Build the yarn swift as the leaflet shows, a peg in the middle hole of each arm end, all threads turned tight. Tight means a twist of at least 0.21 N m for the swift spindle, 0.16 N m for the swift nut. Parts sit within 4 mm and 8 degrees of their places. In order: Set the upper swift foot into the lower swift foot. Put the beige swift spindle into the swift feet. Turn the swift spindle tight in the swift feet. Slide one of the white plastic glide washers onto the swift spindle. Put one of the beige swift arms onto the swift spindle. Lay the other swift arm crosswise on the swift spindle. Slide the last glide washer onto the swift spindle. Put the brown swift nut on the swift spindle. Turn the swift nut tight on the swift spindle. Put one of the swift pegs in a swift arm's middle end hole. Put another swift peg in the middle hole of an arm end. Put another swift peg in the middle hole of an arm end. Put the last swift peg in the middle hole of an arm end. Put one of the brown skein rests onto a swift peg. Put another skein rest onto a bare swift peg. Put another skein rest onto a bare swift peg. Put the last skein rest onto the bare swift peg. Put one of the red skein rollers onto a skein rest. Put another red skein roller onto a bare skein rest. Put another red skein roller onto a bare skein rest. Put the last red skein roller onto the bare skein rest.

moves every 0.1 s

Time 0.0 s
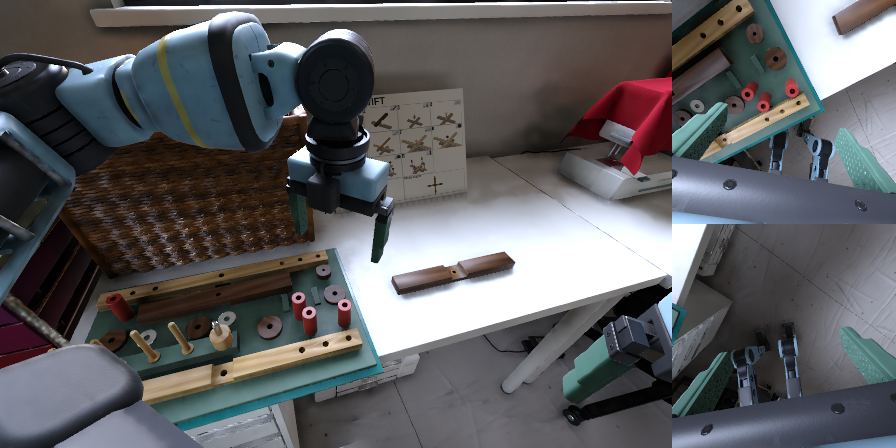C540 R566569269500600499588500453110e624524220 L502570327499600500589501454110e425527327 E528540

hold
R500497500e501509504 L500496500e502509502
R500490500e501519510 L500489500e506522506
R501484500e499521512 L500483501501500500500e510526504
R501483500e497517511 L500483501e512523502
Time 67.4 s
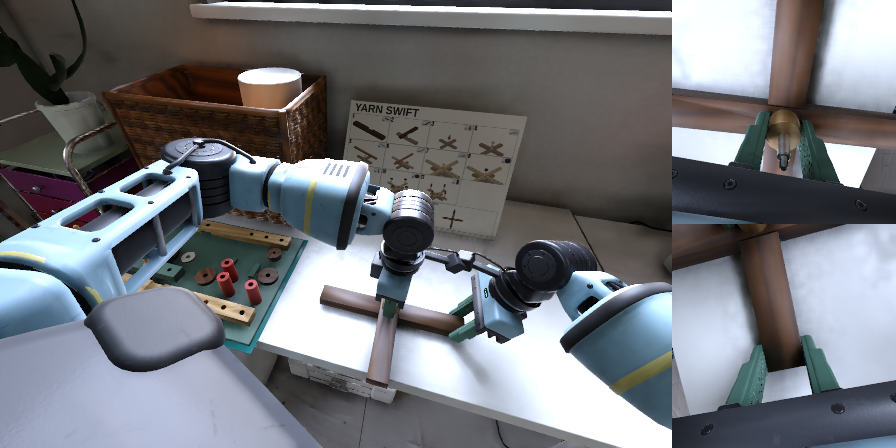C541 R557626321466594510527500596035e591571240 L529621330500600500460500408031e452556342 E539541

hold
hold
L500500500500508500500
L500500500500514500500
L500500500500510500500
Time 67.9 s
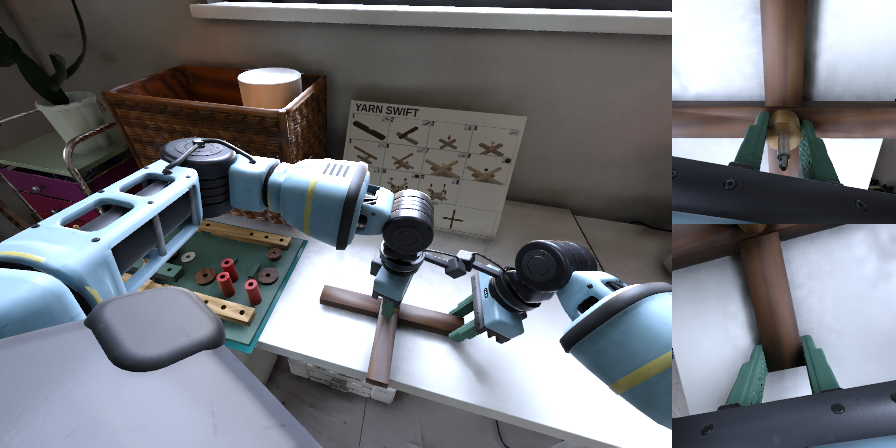C541 R557626321466594510527500596035e591571240 L528621330500600500449500414031e452556342 E539541

L500500500500504500500
hold
hold
L500500500500508500500
L500500500500514500500
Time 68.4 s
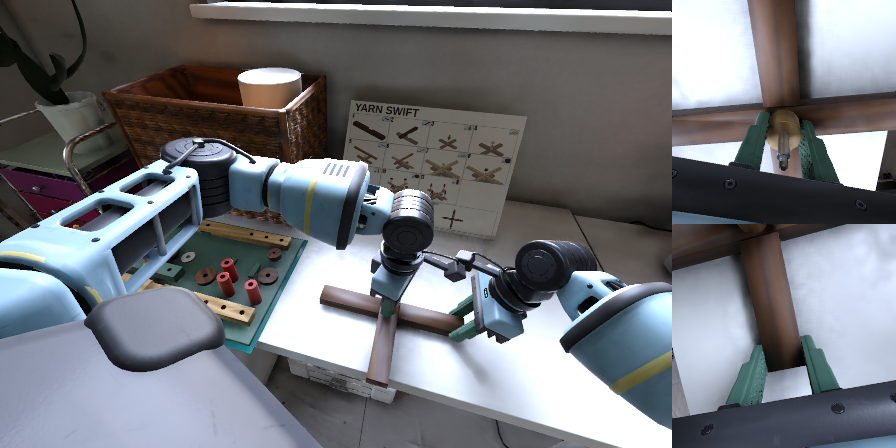C541 R557626321466594510527500596035e591571240 L528621330500600500441500419031e452556342 E539541

L500500500500510500500
hold
L500500500500502500500
hold
L500500500500503500500
L500500500500508500500
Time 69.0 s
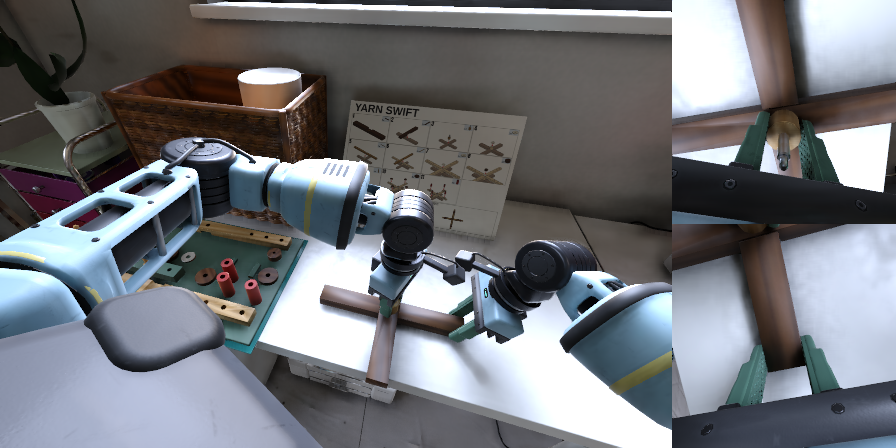C541 R556626321466594510527500596035e591571240 L528621330500600500436500423030e452556342 E539541

L500500500500513500500
L500500500500510500500
hold
hold
L500500500500507500500e500495501
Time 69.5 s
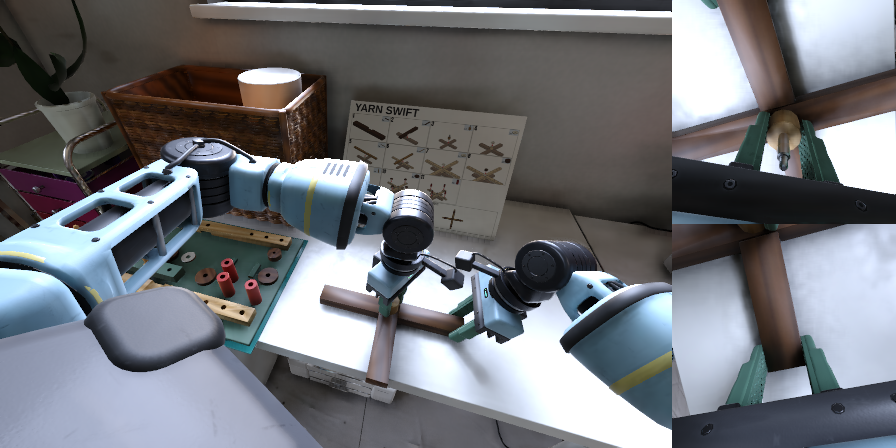C541 R556626321466594510527500596035e591571240 L528621330500600500428500431030e452556342 E539541

L500500500500513500500
L500500500500510500500
hold
hold
L500500500500508500500
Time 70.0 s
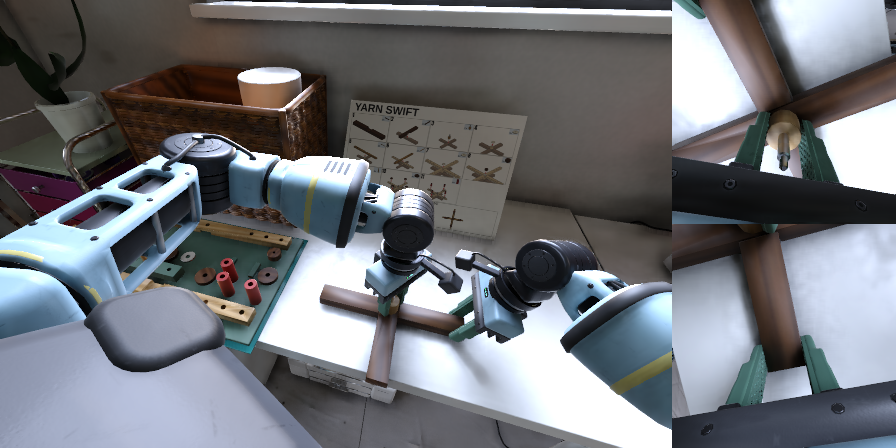C541 R556626321466594510527500596035e591571240 L528621330500600500420500439030e452555342 E539541

L500500500500514500500
L500500500500511500500
hold
hold
L500500500500508500500
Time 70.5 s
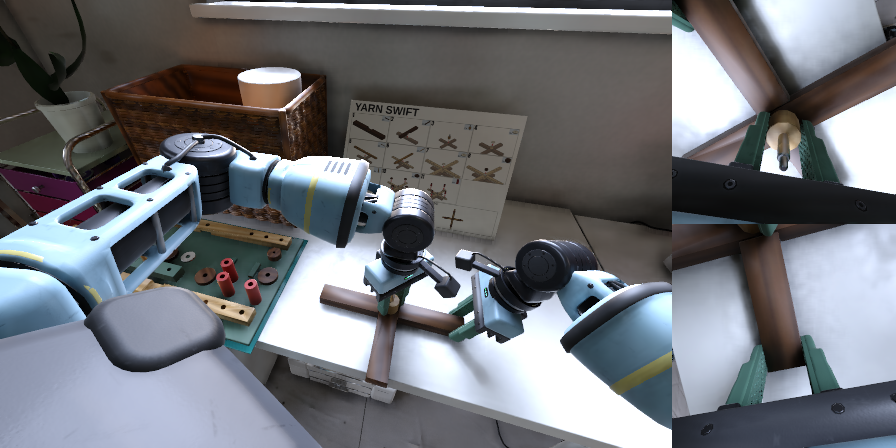C541 R556626321466594510528500596035e591571240 L528621330500600500413500450030e452555342 E539541

L500500500500513500500
L500500500500510500500
hold
hold
L500500500500507500500
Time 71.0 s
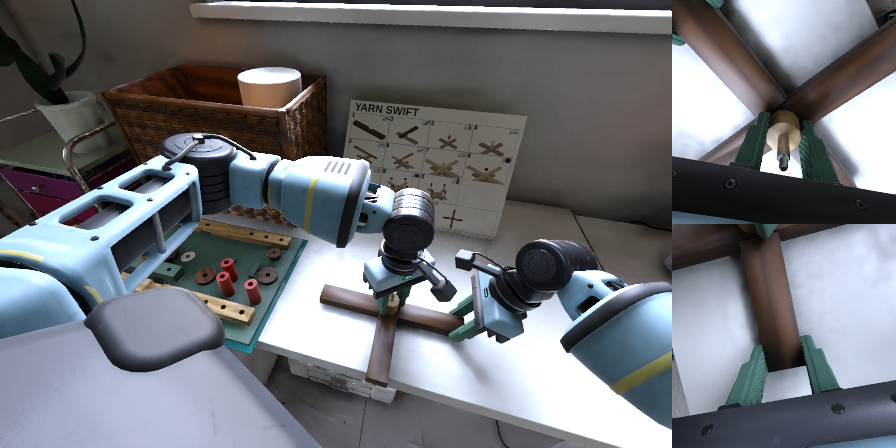C541 R556626321466594510528500596035e591571240 L528621330500600500408500461030e452555342 E539541

L500500500500513500500
L500500500500510500500
hold
hold
L500500500500509500500
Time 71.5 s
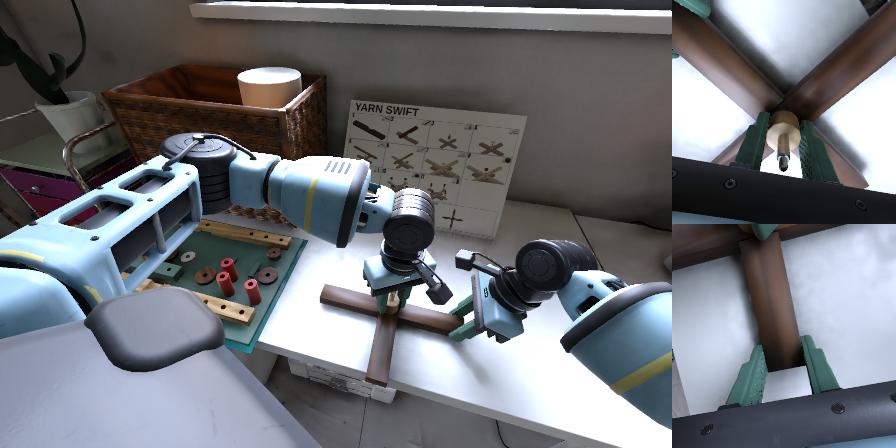C541 R556626321466594510528500596035e591571240 L528621330500600500404499471030e452555342 E539541

L500500500500514499500
L500500500500510499500
L500500500501504500500
hold
L501500500500501500500
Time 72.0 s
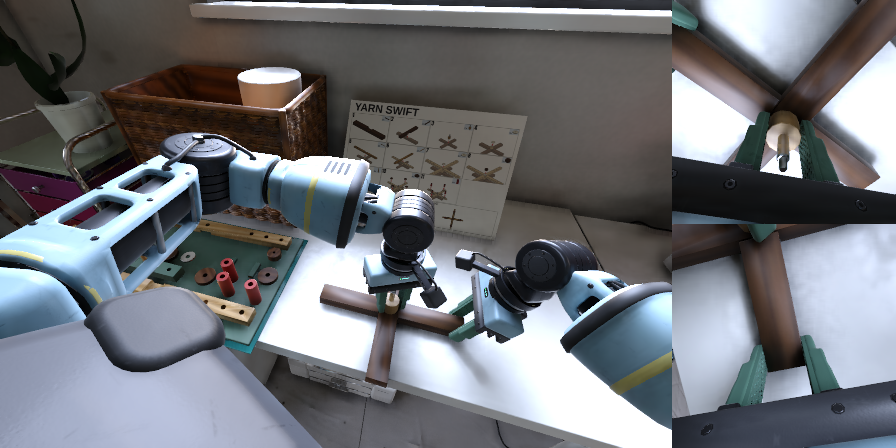C541 R556626321466594510528500596035e591571240 L528621330500600500401500484030e452555342 E539541

hold
hold
L500500500500512500500e501497500
L500500500500521500500
L501501501500516499500
hold
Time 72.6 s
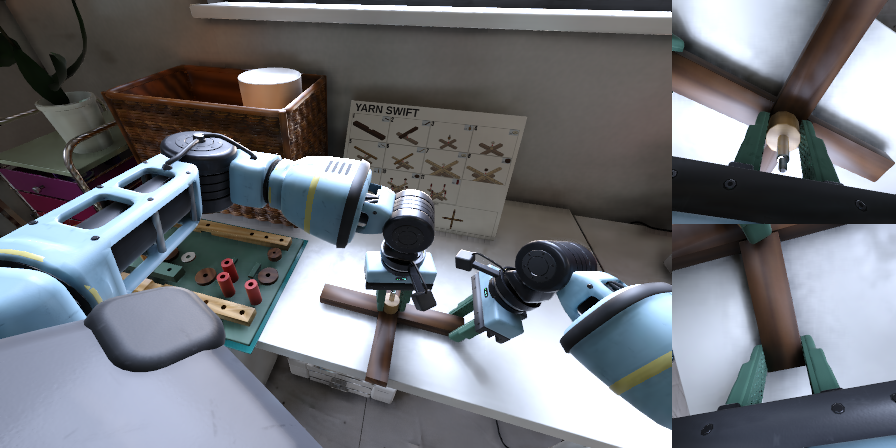C541 R557626321466594510528500596035e591571240 L528621330500600500400500503031e453554342 E539541

hold
L501501501500508500500
L501501501500513500500
L501500500500510499500
hold
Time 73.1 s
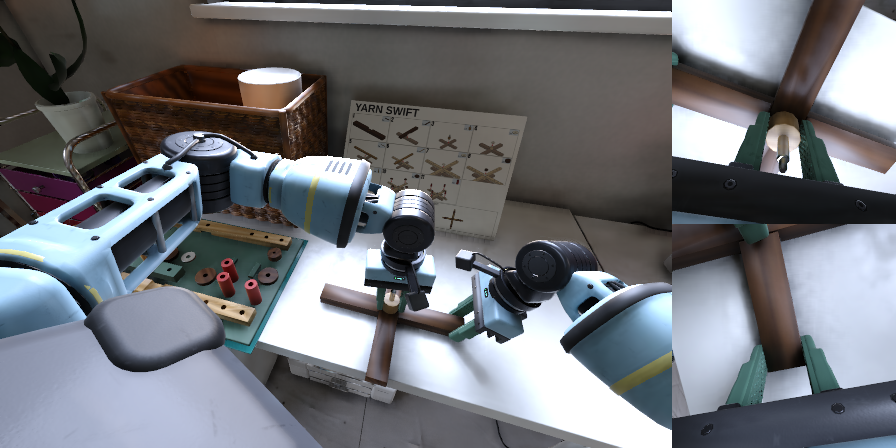C541 R557626321466594510528500596035e591571240 L528621330499600500401499515030e453554342 E539541

hold
L501500500500508499500
L501500500500514499500
L501500501501510499500
hold
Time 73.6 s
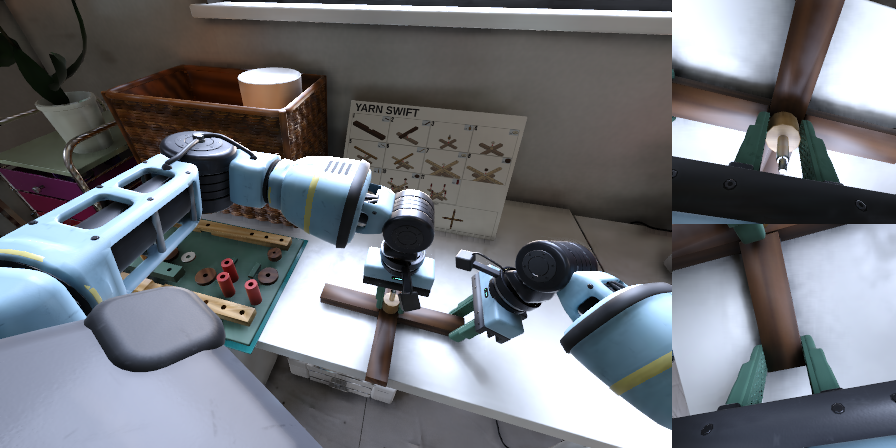C541 R557626321466594510528500596035e591571240 L528621330499600500404499527030e453554342 E539541

hold
L501500500500508499500
L501500500500513499500e502497500
L501500500500510500500
hold
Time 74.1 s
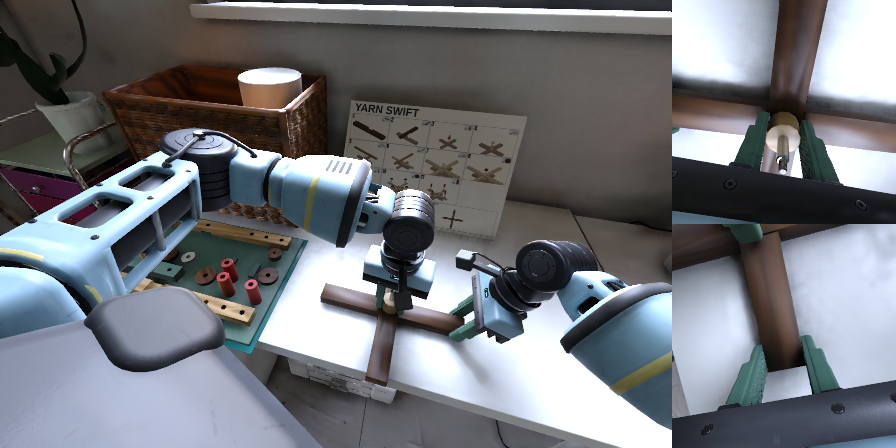C541 R557626321466594510528500596035e591571240 L528621330499600500407499538030e453553342 E539541

hold
L502500500500508499500
L502500500500514499500
L501500500500511499500
hold
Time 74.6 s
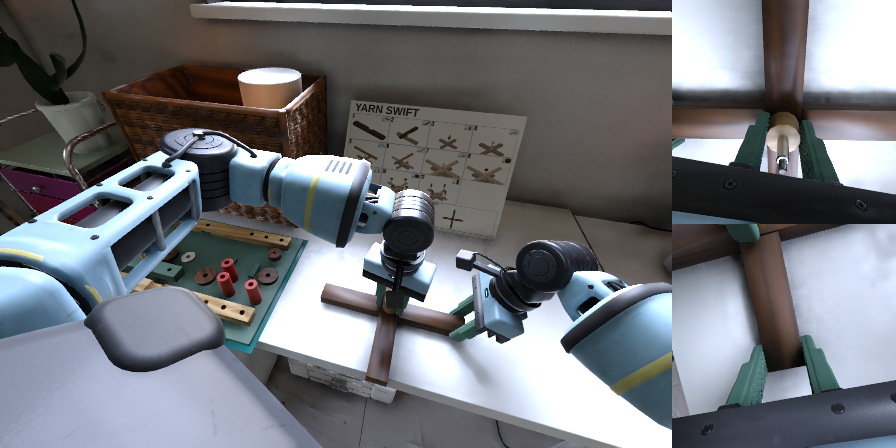C541 R557626321466594510528500596035e591571240 L528621330499600500413499549031e453553342 E539541

hold
L502500500500507499500
L502500500500513499500
L501500499499510499500
hold
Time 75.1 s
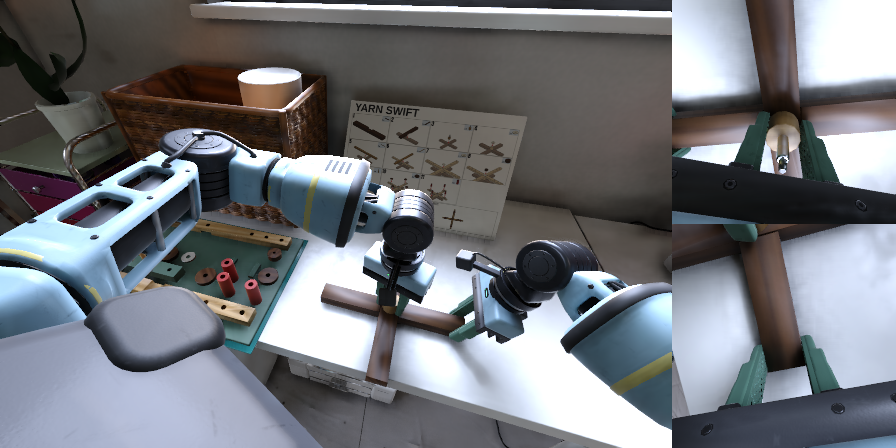C541 R557626321466594510528500596035e591571240 L528621330499600500419499559030e453553342 E539541

hold
L502500499500508500500
L502500499500514499500
L502500499500511499500
hold
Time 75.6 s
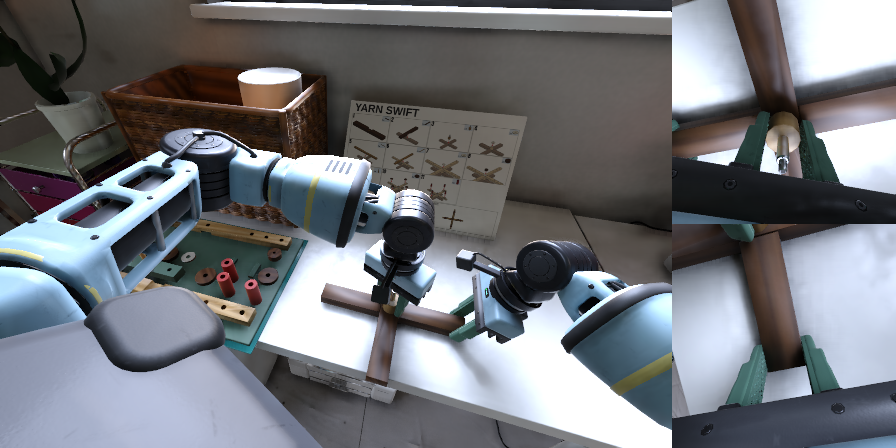C541 R557626321466594510528500596035e592571240 L528621330499600501427499568031e453553342 E539541

hold
R499501500500498500527 L502500499499501499515
hold
R499500500
hold
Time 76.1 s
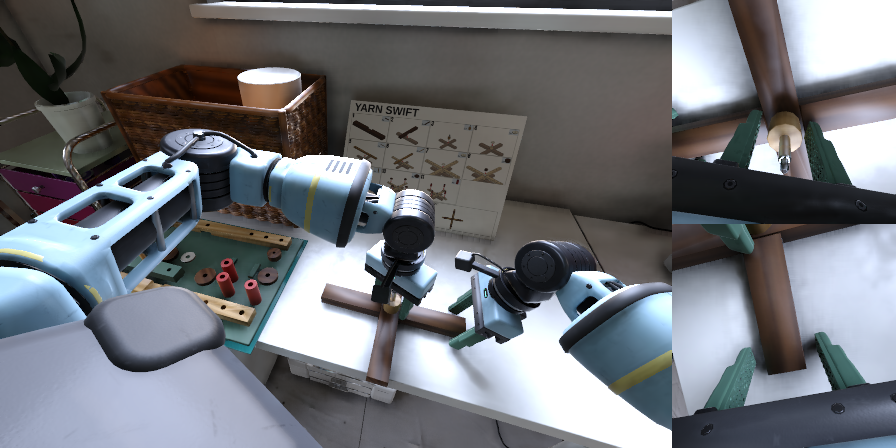C541 R556626321466594510527500596062e591571240 L529621330500600500428500569045e453553342 E539541

R500497500 L499498500
R503487499 L499486500
R506475499 L500472501e500483501
R508469498 L499462501
R509467497 L495461501500498500500
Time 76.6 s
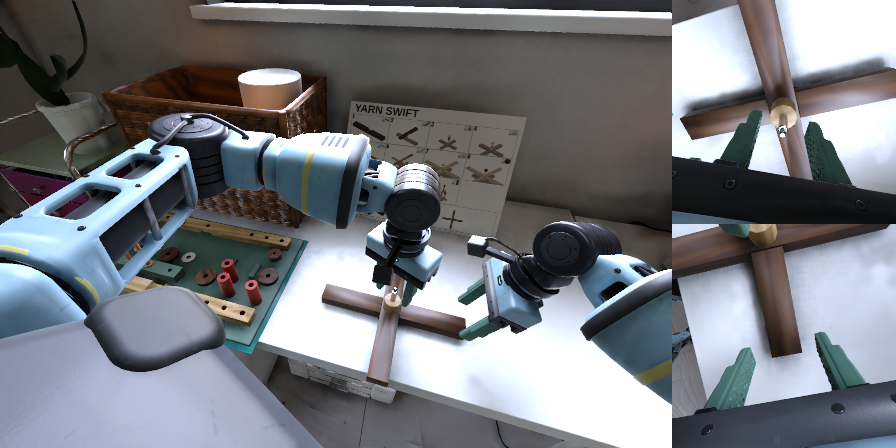C541 R559616321466594510527500596062e594567240 L528609330500600500427500569045e452548343 E539541

R511467493 L480473506500492501500
R516467489 L465488511500486501500
R524473479 L457496513500483500500
R531478471e528491472 L456498514500482500500e454497497
R535483466e529492467 L456499513500482500500e455496494
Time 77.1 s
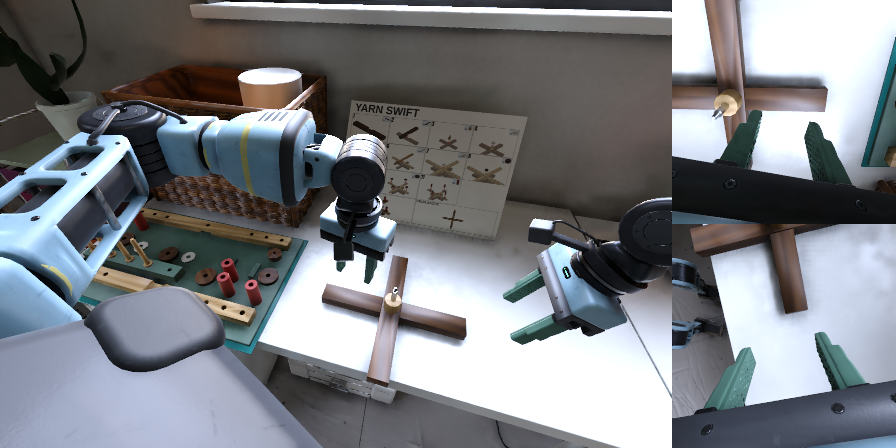C541 R571601310466594510527500596062e604560231 L508603336500600500411500546045e433544343 E539541

R535484464 L457499513500482501500
R535484464 L456500513500482501500
R535485464499501500500 L456501514500482500500
R535484464 L457501514500482500500
R535484464e516490463 L457502513500483501500
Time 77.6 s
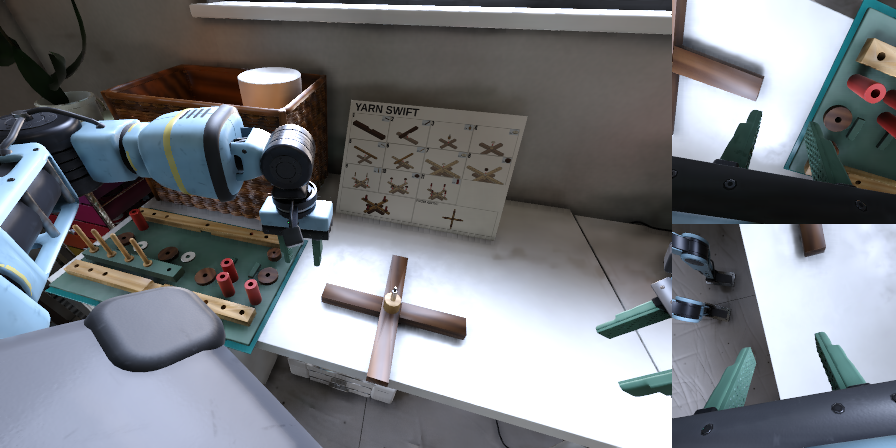C541 R591591290466594510528500596062e616558211 L484603344500600500401500513045e408544336 E539541

R534485465500500500500 L456504513500483501500
R532487468 L456505513500482500500
R524490476 L456505514500482500500
R514493485 L457505514500482501500
R507497493 L456505514500482501500
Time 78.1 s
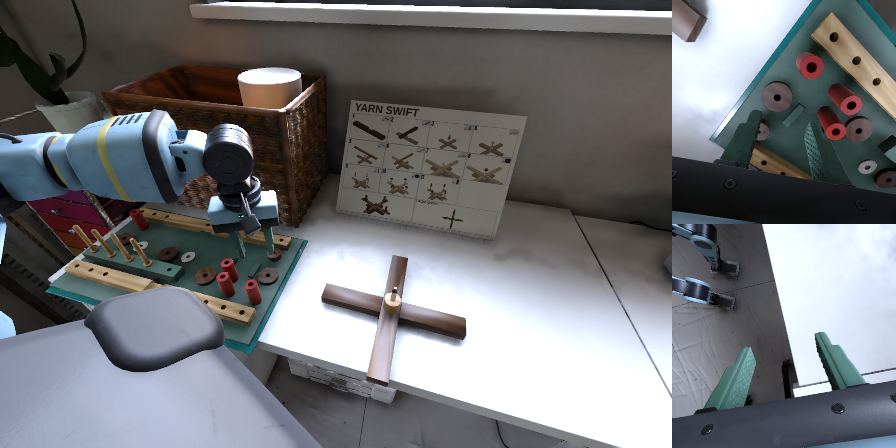C541 R604586277466593510528500596062e621554196 L459606351500600500402500478045e389545324 E539541

L456505514500483500500
R500500500 L456506514500483500500
L457508514500482500500
L457510514500482500500e482501479
Re500501501 L456512513500482501500e485503480
